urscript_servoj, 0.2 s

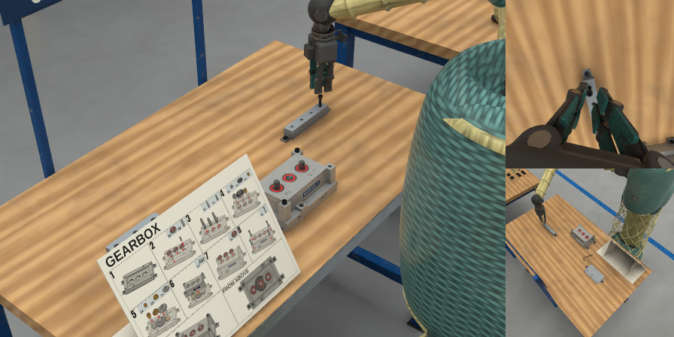R joints 102 74 59 90 94 70 -37, 694 -629 104, 1 0 -100, -79 62 0, 19. Torso joints 808. Base. Camera -146 1079 1242, 43 -68 -60, -85 -52 -2
servoj([1.7850, 1.2862, 1.0227, 1.5768, 1.6347, 1.2225, -0.6402])
rq_move(211)
set_torso([0.808])
set_base([0.000, 0.000, 0.0000])

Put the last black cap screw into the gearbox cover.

servoj([1.7643, 1.2771, 1.0118, 1.5659, 1.6345, 1.1909, -0.6425])
rq_move(215)
set_base([0.000, 0.000, -0.0003])
